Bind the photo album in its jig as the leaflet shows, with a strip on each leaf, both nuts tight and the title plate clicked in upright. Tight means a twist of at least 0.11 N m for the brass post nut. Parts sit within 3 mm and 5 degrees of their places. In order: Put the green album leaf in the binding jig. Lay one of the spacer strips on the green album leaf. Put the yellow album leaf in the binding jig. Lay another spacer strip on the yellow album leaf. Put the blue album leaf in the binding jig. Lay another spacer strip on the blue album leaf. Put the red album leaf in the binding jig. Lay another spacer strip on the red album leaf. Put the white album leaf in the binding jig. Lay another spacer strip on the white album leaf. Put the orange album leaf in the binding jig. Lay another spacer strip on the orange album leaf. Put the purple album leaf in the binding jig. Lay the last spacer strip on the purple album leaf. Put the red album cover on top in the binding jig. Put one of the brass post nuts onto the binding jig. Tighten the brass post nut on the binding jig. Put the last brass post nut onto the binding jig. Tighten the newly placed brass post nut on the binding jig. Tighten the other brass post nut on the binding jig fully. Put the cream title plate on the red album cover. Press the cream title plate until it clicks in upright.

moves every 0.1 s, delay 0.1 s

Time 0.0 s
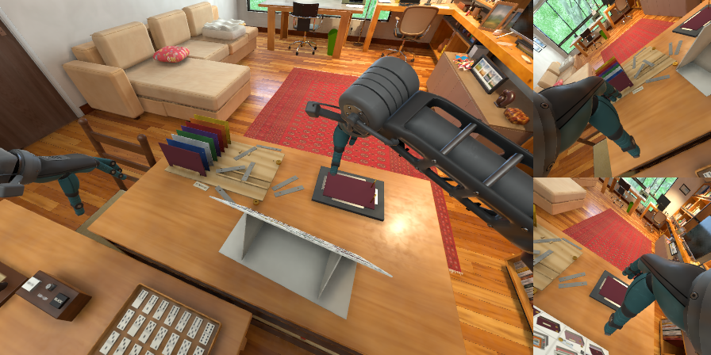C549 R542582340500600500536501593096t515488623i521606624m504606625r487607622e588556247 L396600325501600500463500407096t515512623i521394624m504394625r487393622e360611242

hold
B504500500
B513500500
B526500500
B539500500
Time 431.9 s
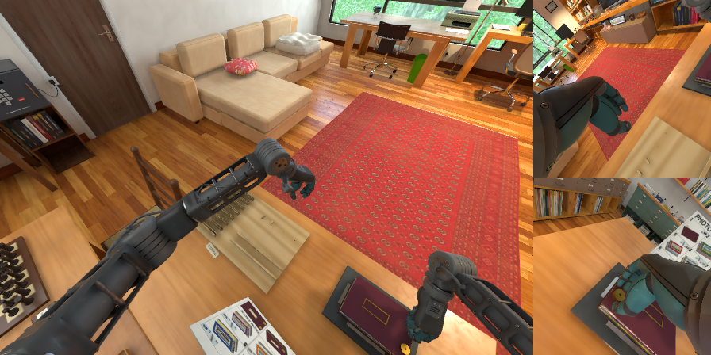C549 R609689272498600501464500407033t515523624i524571625m507571625r490540566e615606216 L527638353498600499409497458021t515471625i524436626m506435625r490459566e431615300

R500500501500445498500
R500500501500446499500
R500500501500446499500
R501500500500446499500
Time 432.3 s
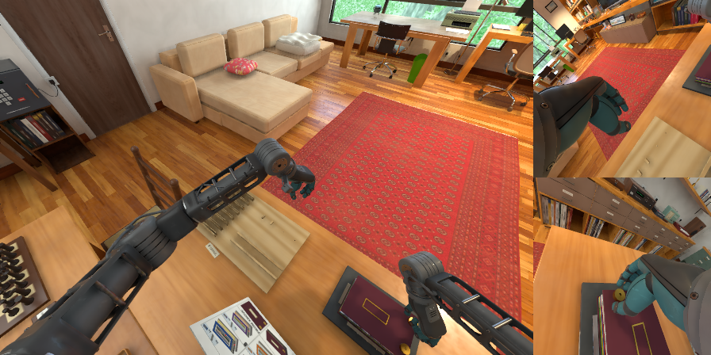C549 R609689272499600501541501409033t515523624i524571625m507571625r490540566e616603218 L527638353498600499409497458021t515471625i524436626m506435625r490459566e431615300

R501500500500446499500
R500500500500446499500
R500500500499446500500
R500500499499446500500t500502500i500499500m500499500
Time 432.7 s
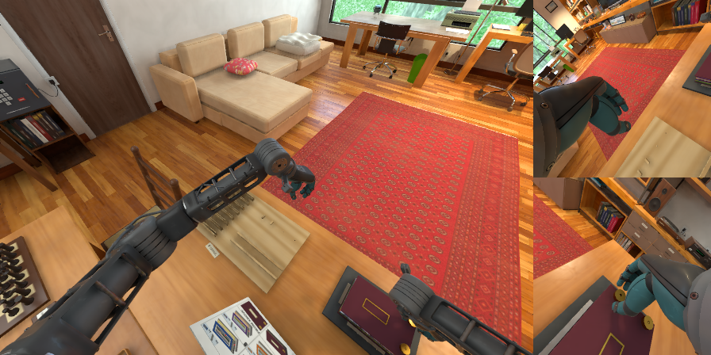C549 R610689272500600501594500465033t515523624i524571625m507571625r490540566e620598212 L527638353498600499409497458021t515471625i524436626m506435625r490459566e431615300

R501500500500446500500t500506499i499497499m500497499r500500499
R500500499500454500500t500502500i500499500m500499500r501500500
R500499499501475500500t500506499i500497499m500497499r500500499
R500500500501492500500t501510498i500495499m500495499r500500497
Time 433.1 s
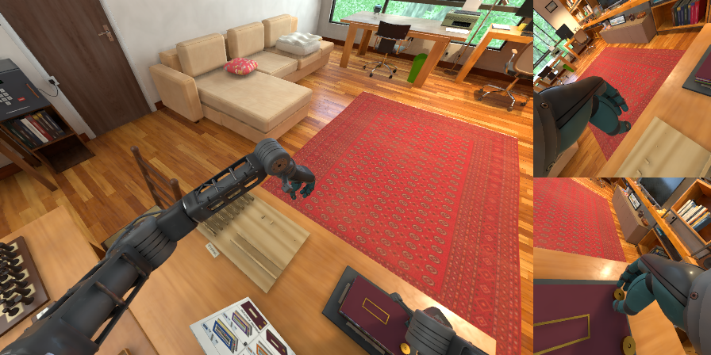C549 R610689272500600499594500533028t515526624i524569625m507569625r490540566e625592200 L527638353498600499409497458021t515471625i524436626m506435625r490459566e431615300

Rt501513497i499493499m499494498
Rt501507498i499497499m500497499r500500497
Rt501509498i500497500m500498500r500500497
hold
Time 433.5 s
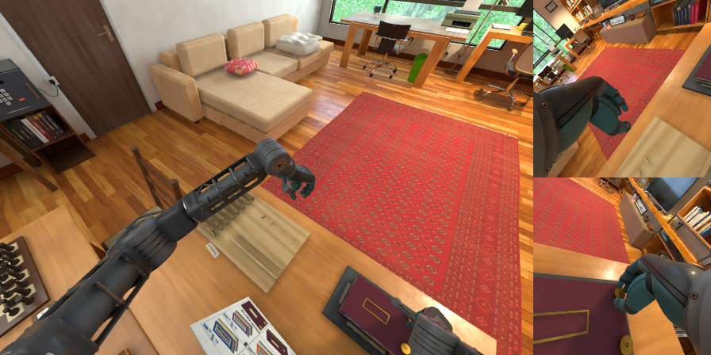C549 R609689272500600500593500536019t515531623i523565624m506564623r490540562e625592198 L527638353498600499409497458021t515471625i524436626m506435625r490459566e431615300

Rt502511497i500495499m500497499r500500497
Rt502512497i499494499m500496499r500501497
hold
Rr500501498
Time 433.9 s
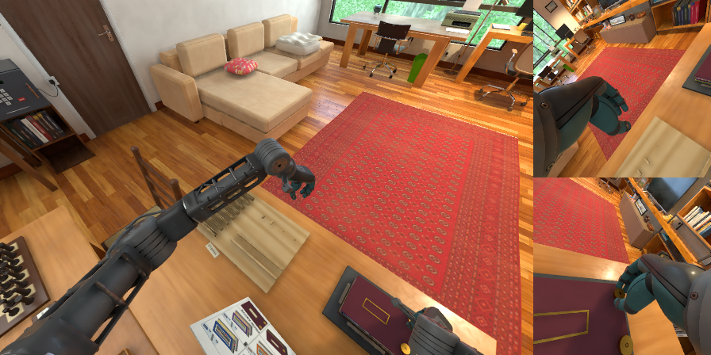C549 R609689272500600500593500536017t514531623i524564625m506563624r490541558e625592198 L527638353498600499409497458021t515471625i524436626m506435625r490459566e431615300

R502500501500509500500r500501498e499498509
R502500501500529500500
R502500501500547500500r500501499
R502500501500555500500
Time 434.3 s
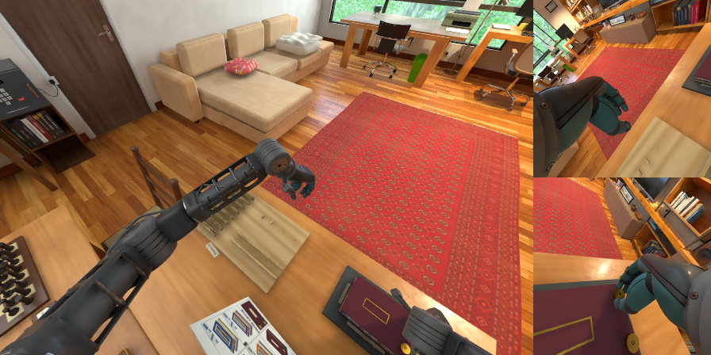C549 R609689272499600500599501511017t514531624i523563625m506562624r490542556e624592202 L527638353498600499409497458021t515471625i524436626m506435625r490459566e431615300

R502500501500556500500
R501500500500556500500
R501500500500556500500t504513496r500501500
R501500500499556500500
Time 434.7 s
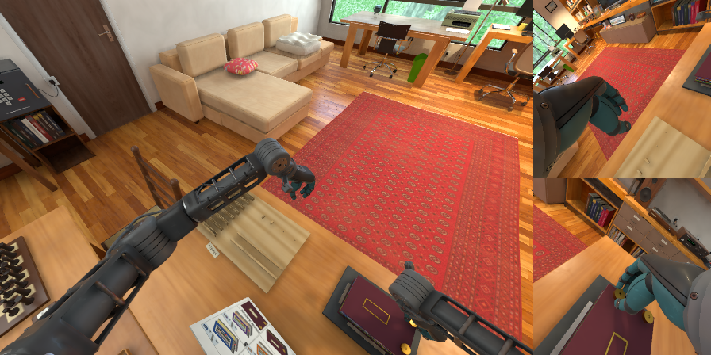C549 R609689272499600501578501437017t513530624i523563625m506563624r490542556e619599213 L527638353498600499409497458021t515471625i524436626m506435625r490459566e431615300

R501500499499556500500
R501500499500556500500
R502500499500555500500e496507503
R501500498500555501500
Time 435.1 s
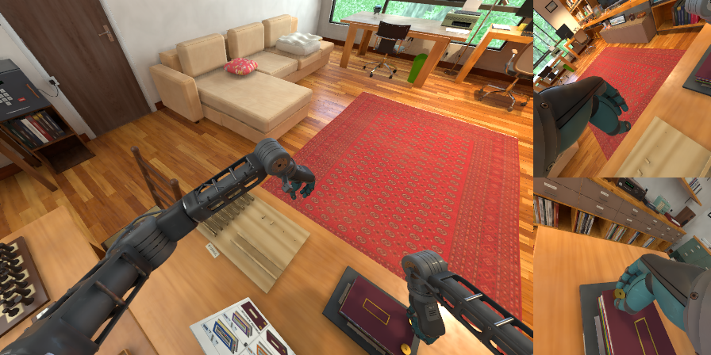C549 R609689273500600501510501401017t514531624i523563625m506563624r490543556e615604218 L527638353498600499409497458021t515471625i524436626m506435625r490459566e431615300

R501500498500556501500
R501501498499556501500
R501501498499556501500
R501501498500556501500
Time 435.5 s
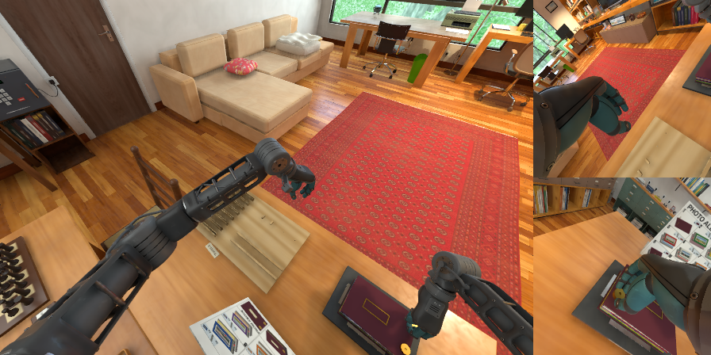C549 R609689273500600501437501422017t514531623i523563625m506563624r490543556e615606215 L527638353498600499409498458021t515471625i524436626m506435625r490459566e431615300

R500501497500555501500
R500501497500555501500
R500501498500556501500t504512497
R500501498500556501500
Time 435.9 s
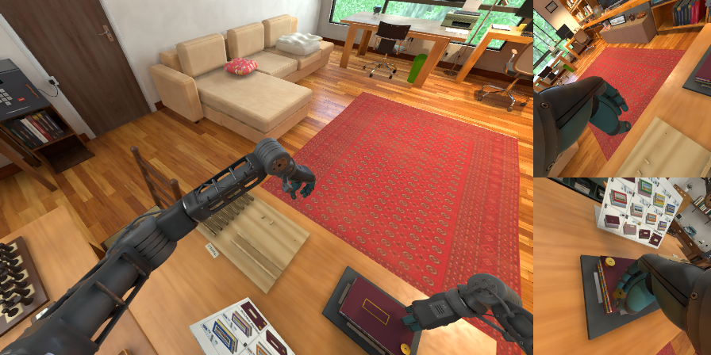C549 R610689273501600501401501489017t514531623i523563625m506563624r490543556e620607202 L527638353498600499409498458021t515471625i524436626m506435625r490459566e431615300

R500501498500556501500
R500501498501555501500
R500501498501551501500
R500501498501542501500
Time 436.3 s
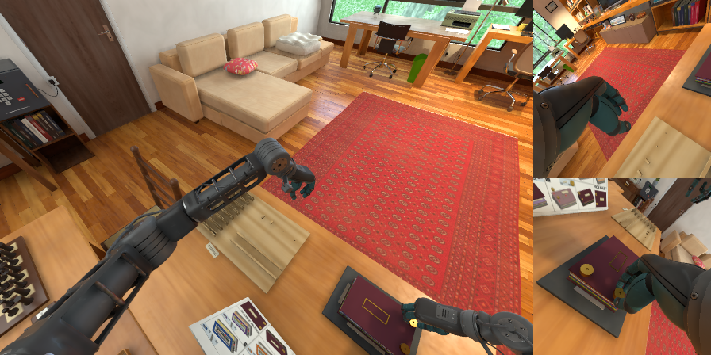C549 R610689273501600500422501562017t515532624i523564625m506563624r490543556e624601183 L527638353498600499409498458021t515471625i524436626m506435625r490459566e431615300

R500501499500533501500
R500501499500529501500
R499500499501523501500t502510497i499492498
R499500500501513501500
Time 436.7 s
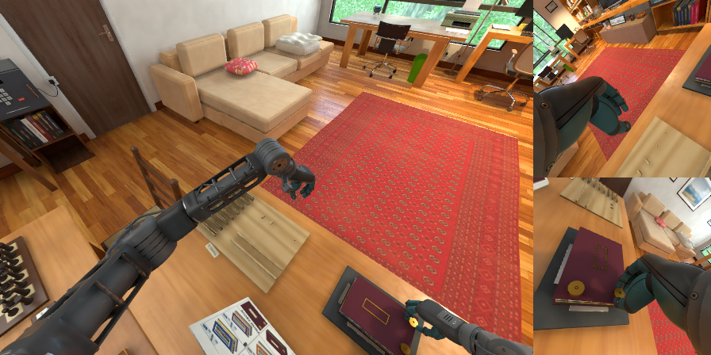C549 R610689272500600500459500591017t516532624i524565625m506563624r490543556e625596175 L527638353498600499409497458021t515471625i524436626m506435625r490459566e431615300

R499501500
hold
hold
R499500500500499500500t501506499i499496499m500498500
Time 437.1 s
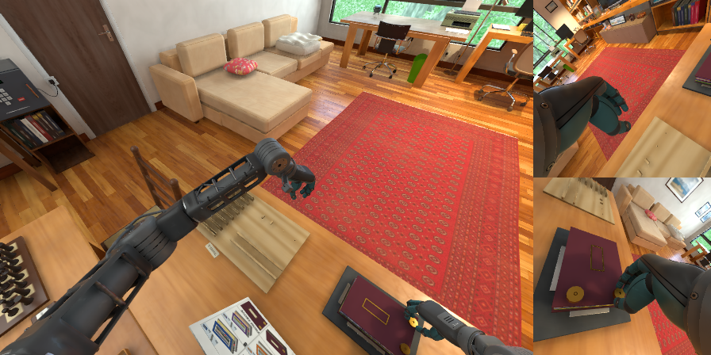C549 R610689272500600501465499594017t515532624i524564625m506563624r490543556e625595174 L527638353498600499409497458021t515471625i524436626m506435625r490459566e431615300

R499501500500496500500t500501500i500499500m500499500e501498504
R499501500499487500500t500498500i500502500m500502500
R499501500499478499500t500496500i500504500m500504500
R499501500500473500500t500496500i500505500m500505500e497514509
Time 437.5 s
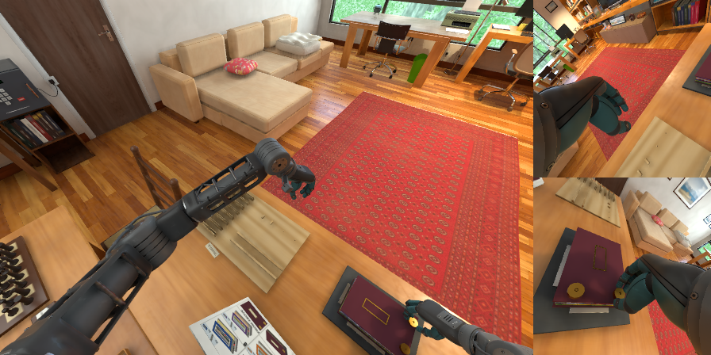C549 R610689272500600500454500589020t515530624i524566625m506564624r490543556e626594176 L527638353498600499409497458021t515471625i524436626m506435625r490459566e431615300

R500500501500467500500
R500500500500457500500t500497500m500502500r500499503
R500499502500449500500t500497500m500502500r500497506
R499499502500446500500m500502501r500497507
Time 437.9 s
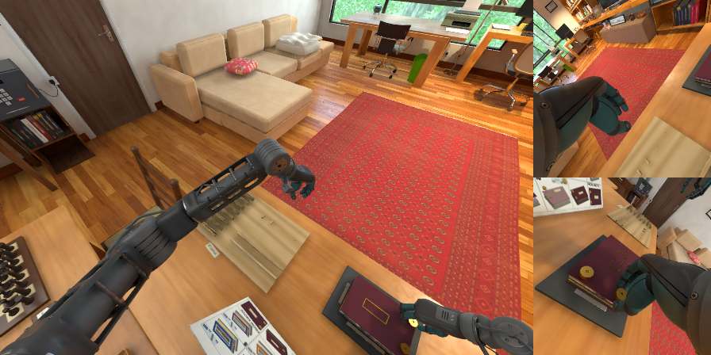C549 R609690272500600500415500552028t515526624i524570625m506568624r490543558e624601182 L527639353498600499409497458021t515471625i524436626m506435625r490459566e431615300

R499500501500445500500r500498506
R500500500499445499500r500500504
R500500500499445499500
R501499501499445498500e488500542
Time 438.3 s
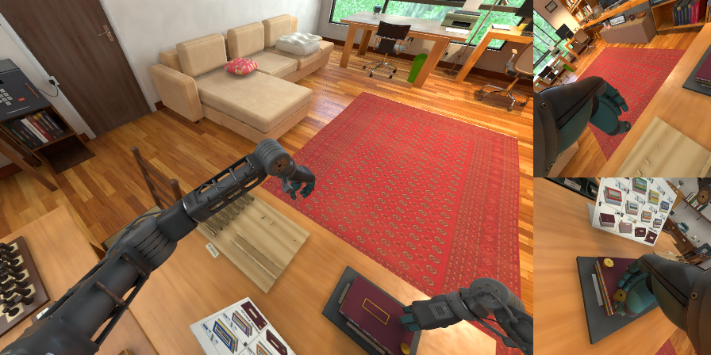C549 R609689273499600501403499476031t515524624i524570625m506570625r490540565e620608199 L527639353498600499409497458021t515471625i524436626m506435625r490459566e431615300

R501499501499446498500r500500501
R502499501500446498500
R501500500500445499500
R501500500500445498500
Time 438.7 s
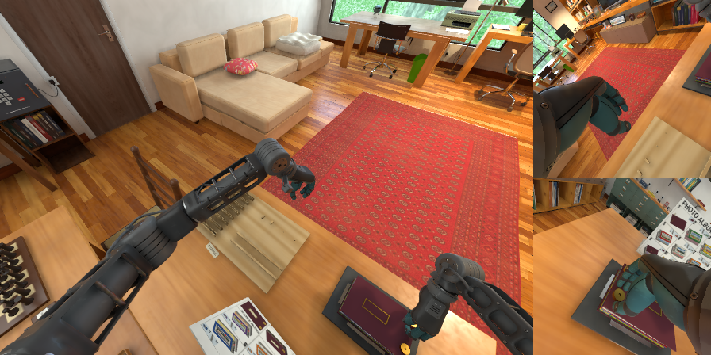C549 R609689272499600501448500415031t515524624i524570625m506570625r490540566e616608214 L527638353498600499409497458021t515471625i524436626m506435625r490459566e431615300

R501499500500445498500
R501499501500446498500
R501500501499446499500
R500500500499446499500
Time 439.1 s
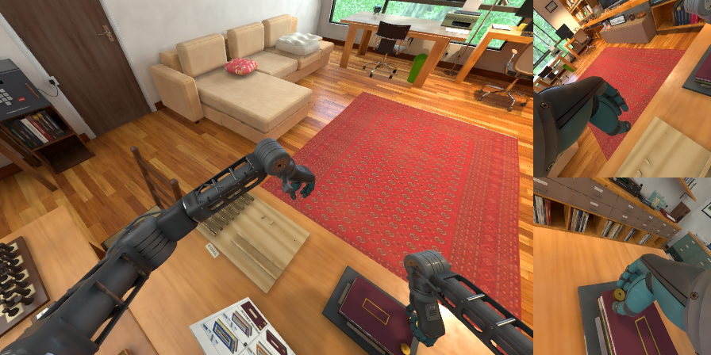C549 R609689272499600501524501403031t515524624i524570625m506570625r490540566e615605218 L527638353498600499409497458021t515471625i524436626m506435625r490459566e431615300

R500500500500446499500e510485491
R501500500500446499500
R501499500500446500500
R500499500500446500500
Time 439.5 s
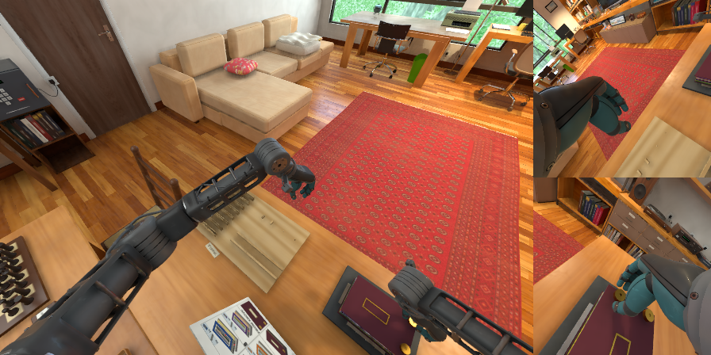C549 R610689273500600500586500449031t515524624i524570625m506570625r490540566e619599214 L527638353498600499409497458021t515471625i524436626m506435625r490459566e431615300

R500500499500446500500t500501500i500499500m500499500
R500500500500446500500t500506499i500496499m500496499r500500499
R500500499500456500500t500501500i500499500m500499500r500499500
R500500499500477500500t501506499i500497499m500497499r500500499
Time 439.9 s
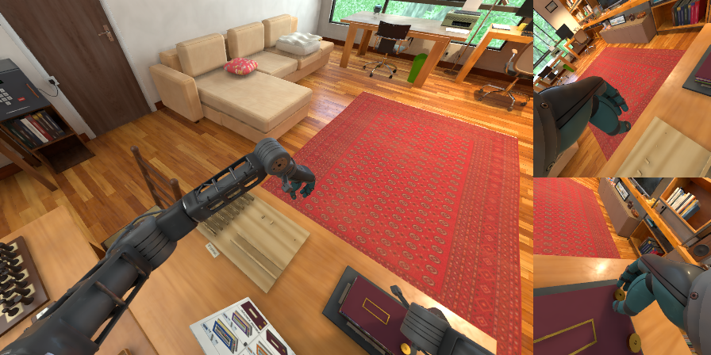C549 R609689272500600500597500523026t515527624i524568625m506568625r490540566e624593202 L527638353498600499409498458021t515471625i524436626m506435625r490459566e431615300

Rt500499500i500501500m500499500r500500501
R500500502501500500500t500504499i500497499m500497499r500500499
Rt500496501i500497501m500496501r500500501
Ri500497501
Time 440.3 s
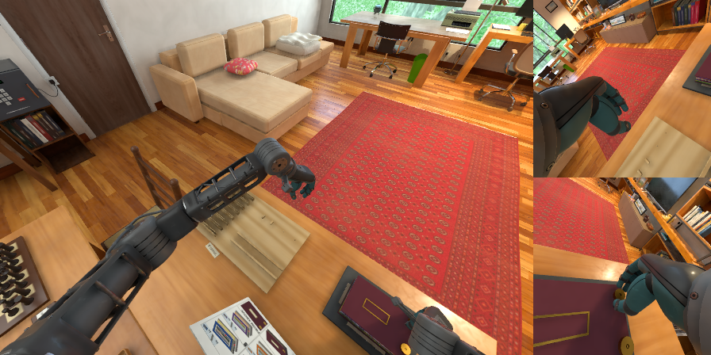C549 R609689272500600500594500535023t515528623i524566625m506566625r490540565e625592198 L527638353498600499409497458021t515471625i524436626m506435625r490459566e431615300

Ri500497501m500496501
R500500500i500495500m500495500
Ri500494499m500494499
Ri500494499m500499499
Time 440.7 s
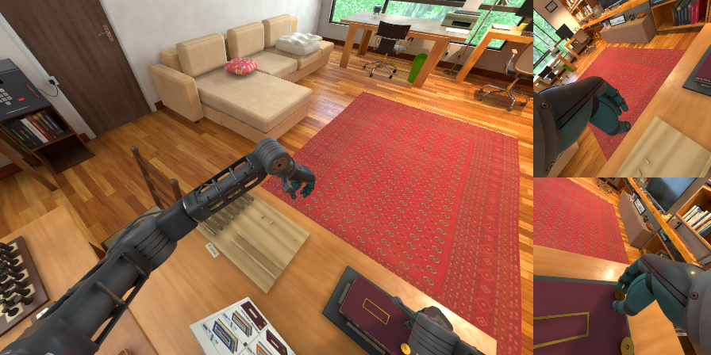C549 R610689272500600501594500535022t515525624i524562626m507562626r490540566e625592198 L527638353498600499409497458021t515471625i524436626m506435625r490459566e431615300

Rt500504499i500498499m500498498r500500499
Rt501510498i499496499m499496498r500500498
Rt501514497i498494498m499493498r500500497
Rt501513497i498493497m499492497r500500497
Ri499491497m500492497r500500497
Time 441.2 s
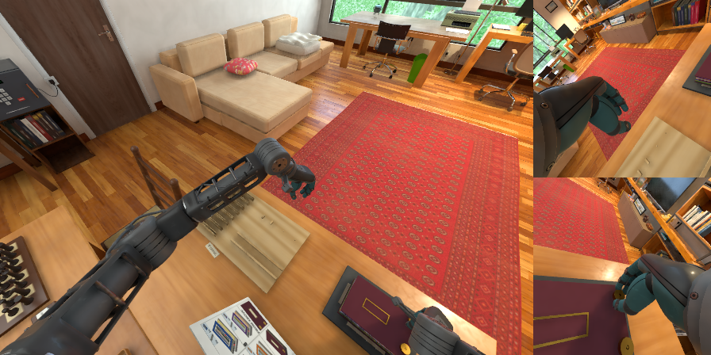C549 R609689272500600501594500534017t515528624i524561626m506560625r490540564e625592198 L527638353498600499409497458021t515471625i524436626m506435625r490459566e431615300

Rt501512497r500500497
Ri499492498r500500497
Rr500500497
hold
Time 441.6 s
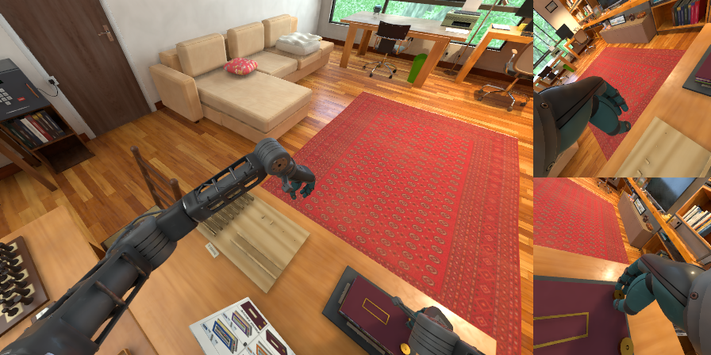C549 R610689272500600501594500534017t515528624i524560625m506560625r490540560e625592198 L527638353498600499409497458021t515471625i524436626m506435625r490459566e431615300

R499500500500510500500r500501497
R499500500500530500500
R499500500500547501500e489511534
R499500501500554501500r500501499
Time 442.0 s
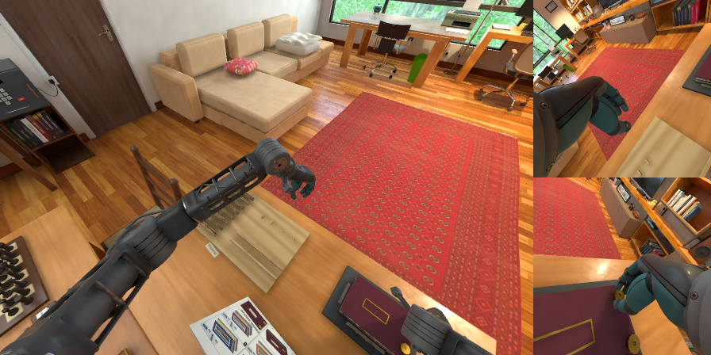C549 R610689272500600501600500508017t514528624i524560626m506560625r490541557e624593202 L527638353498600499409497458021t515471625i524436626m506435625r490459566e431614300

R499500501500555500500
R498500500500555500500
R498500500500555500500t503513497r500501499
R499500501500555500500
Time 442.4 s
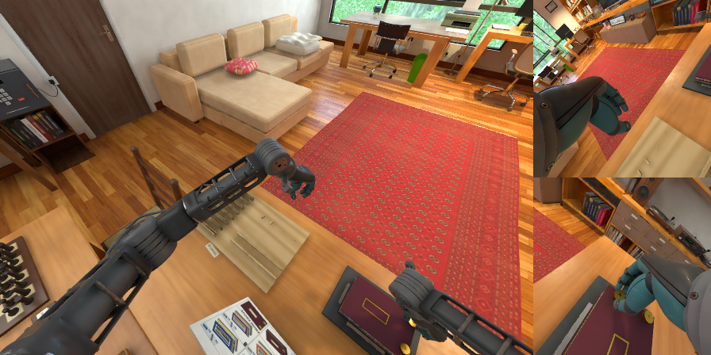C549 R610689272500600501576501435017t514528624i524560626m506560625r490542556e619599213 L527638353498600499409497458021t515471625i524436626m506435625r490459566e431615300

R499501501500555501500
R499501501500555501500
R499500501500555500500
R499501501500555500500
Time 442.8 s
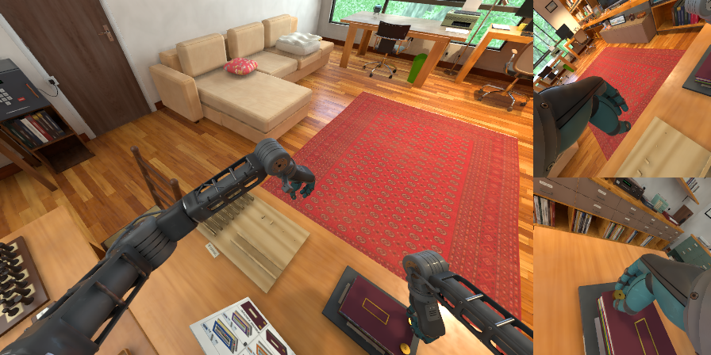C549 R609689272500600501508501400017t515528624i524560626m506560625r490543555e615605218 L527638353498600499409497458021t515471625i524436626m506435625r490459566e431615300

R500501501500555501500
R500501500500554501500
R500501500500554500500e509501478
R501501500501554500500
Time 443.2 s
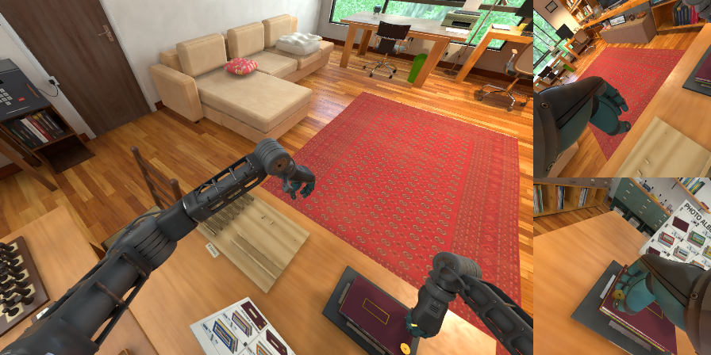C549 R609689273500600500435500424016t515528624i524560626m506559625r490543555e615608215 L527638353498600499409498458021t515471625i524436626m506435625r490459566e431615300

R501501500501554500500
R501501499501555501500
R502502499501555501500
R502502499500554500500
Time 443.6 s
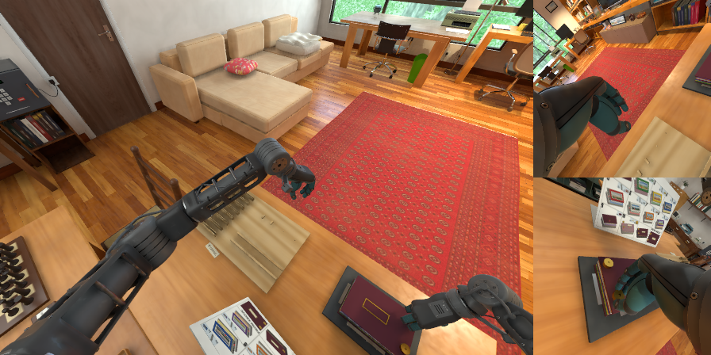C549 R609689273500600500400500493017t515528624i524560626m506559625r490543555e620607201 L527638353498600499409498458021t515471625i524436626m506435625r490459566e431615300

R502501499500554500500
R502501498501554500500
R502501498501549500500
R501501498501539500500
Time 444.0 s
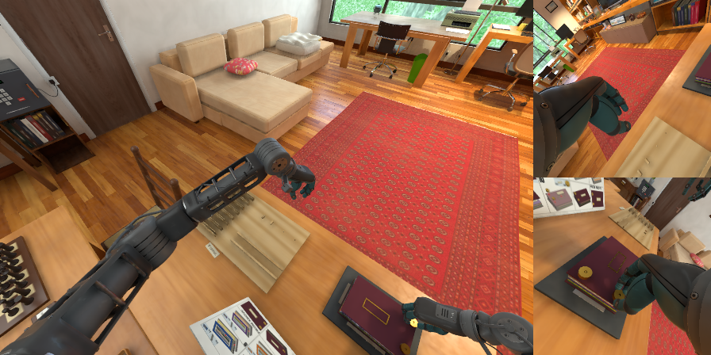C549 R609689273500600500424500565016t515528624i524560626m506560625r490543555e624601183 L527638353498600499409497458021t515471625i524436626m506435625r490459566e431615300

R501501498501532500500
R501502497501528499500
R501501498501521499500
R500501498500510500500
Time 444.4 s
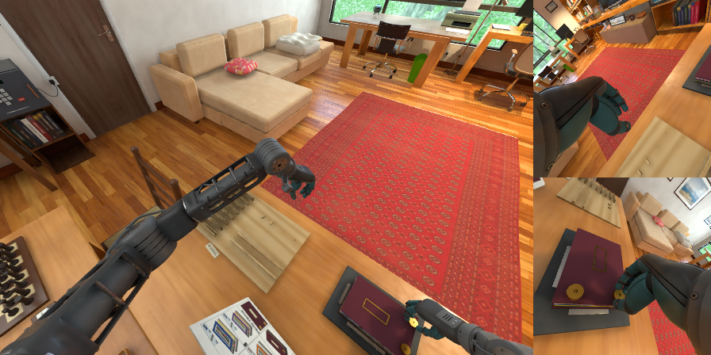C549 R609689273500600500461499592016t515528624i524560626m506560625r490543555e625596175 L527638353498600499409497458021t515471625i524436626m506435625r490459566e431615300

hold
hold
R500501498500500499500
hold
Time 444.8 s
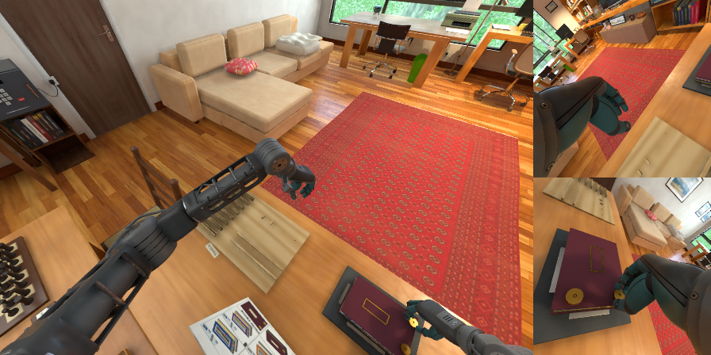C549 R609689273499600500465499594016t515528624i524560626m506560625r490543555e625595174 L527638353498600499409497458021t515471625i524436626m506435625r490459566e431615300

hold
hold
R500501498500498500500t501506499i499496499m500496499
R501501497500495500500t500501500i500499500m500499500
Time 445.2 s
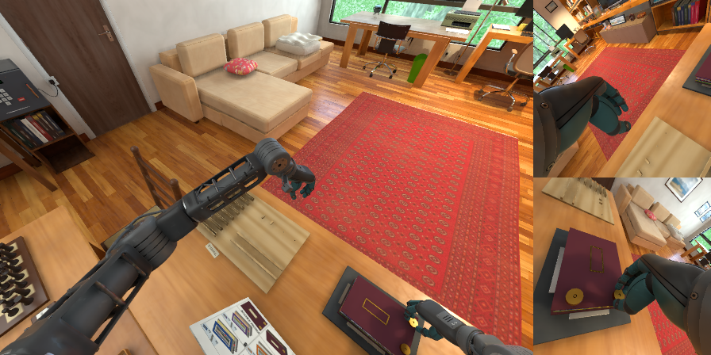C549 R609689273499600501466499594016t515528624i524560626m506560625r490543555e625595174 L527638353498600499409497458021t515471625i524436626m506435625r490459566e431615300

R501502497499487499500t500498500i500502500m500502500
R501502497499478499500t500496500i500504500m500504500
R500502498499472500500t500492500i500509499m500510499r500499503
R499501499500466500500t500496500i499508499m500510499r500498506
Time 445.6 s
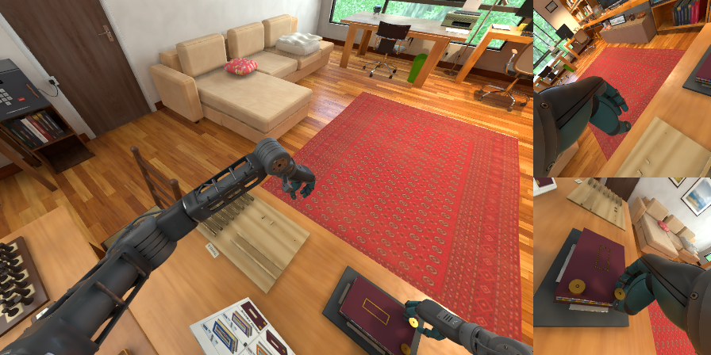C549 R610689272500600500446500584024t515526624i525566626m506564626r490543555e625596176 L527638353498600499409497458021t515471625i524436626m506435625r490459566e431615300

R499500500500456500500t500499500i499506499m500509499r500497507
R499499501500449500500i499501500m500502500r500498506
R499499502500446500500m500499500r500500505
R499500501499445499500i500498500m500497500
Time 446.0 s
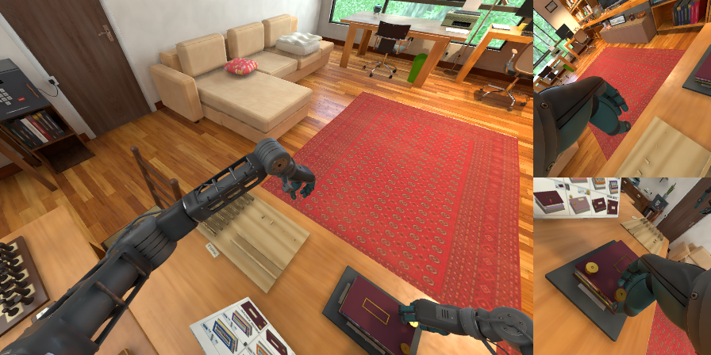C549 R609689272499600501406499535034t515523624i523572625m506573625r490540563e624603185 L527638353498600499409497458021t515471625i524436626m506435625r490459566e431615300

R500500500499445499500
R500500501499445499500
R500499501499446499500
R500499501499446499500
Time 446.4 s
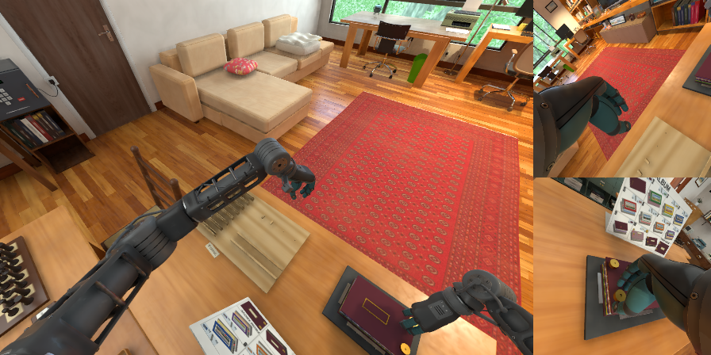C549 R609689272499600501409499458032t515523624i524570625m506570625r490541566e619608204 L527638353498600499409497458021t515471625i524436626m506435625r490459566e431614300

R501500500499445498500
R501500500500445498500
R500500500500445499500e496491516
R501500501500445499500
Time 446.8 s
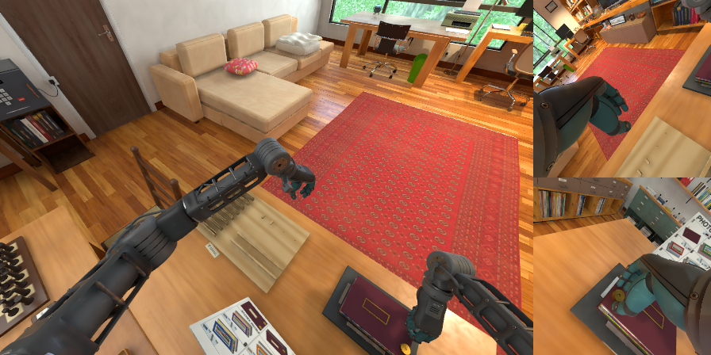C549 R609689272499600501466500406032t515523624i524570625m506570625r490541566e615608215 L527638353498600499409497458021t515471625i524436626m506435625r490459566e431615300

R501499501500446498500
R500500500500446499500
R500500500500446499500
R500500500500446499500
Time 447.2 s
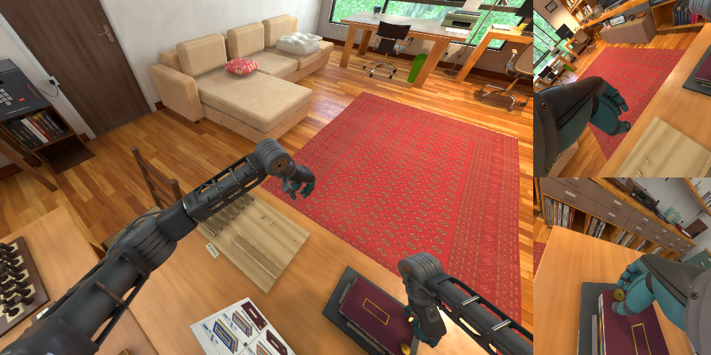C549 R609689272499600501543501410032t515523624i524570625m506570625r490541566e615604217 L527639353498600499409497458021t515471625i524436626m506435625r490459566e431615300

R500499500500446499500
R501500500499446499500
R501500500499446500500
R500500500500447500500t500501500
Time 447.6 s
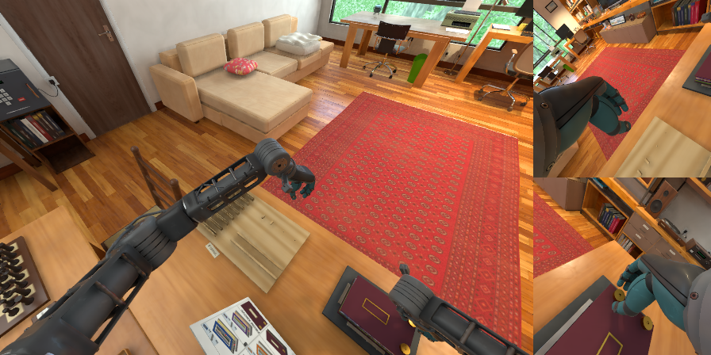C549 R610689272500600500594500467032t515523624i524570625m506570625r490541566e620599211 L527638353498600499409497458021t515471625i524436626m506435625r490459566e431615300

R500500500500447500500t500506499i500498500m500498500r500500499
R500500499500456500500t500501500i500499500m500500501r500499500
R500499499500476500500t500506499i500497500m500497500r500500499
R500500500t500499500i500499500m500499500r500500501
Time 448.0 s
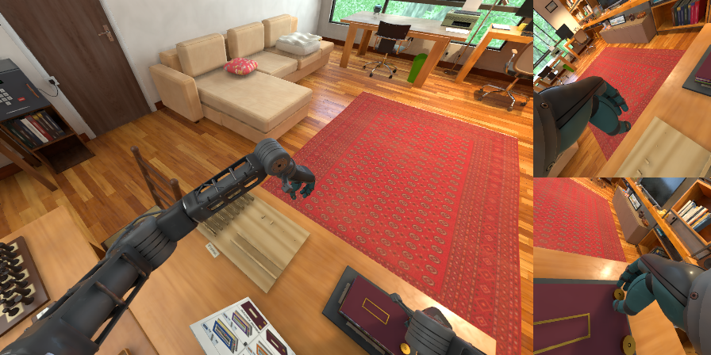C549 R609689272500600500594500533028t515526624i524569625m506570625r490540565e625593199 L527638353498600499409497458021t515471625i524436626m506435625r490459566e431615300

Rt500506499i500497499m500497499r500500499
Rt500502501i500496500m500495500r500500501
hold
Rt500496501i500497501m500496501
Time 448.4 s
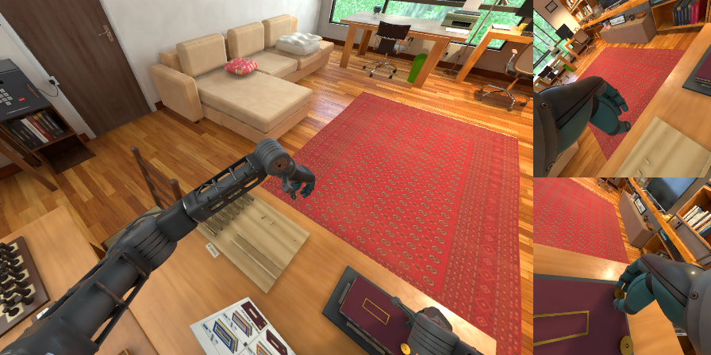C549 R609689272500600500594500535021t515529624i524565625m506565625r490540565e625593197 L527639353498600499409497458021t515471625i524436626m506435625r490459566e431615300

Ri500496500m500495500
Ri500495500m500495500
Ri500497500m500497500
Rt500508499i500498499m500498499r500500499
Rt501513497i499496498m500496497r500500497
